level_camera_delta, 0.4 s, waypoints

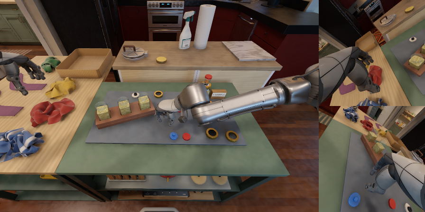R 24 505 385, 0 100 1, -86 0 51, 18, tips 14 25 134, 17 72 135, 7 47 80, -11 44 71. L -479 302 410, 0 100 0, 10 0 -100, 78, tips 11 -4 134, 25 -97 136, 7 -98 135, -11 -98 131. Base. Head 0 46. Camera 607, 0 72 70, 100 0 0

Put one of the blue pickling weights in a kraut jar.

R549526474500482500498t500502500i499502501m500500501r500500500 L500500500500500500499t500499500i500500500m500500500r500500500 B500500500
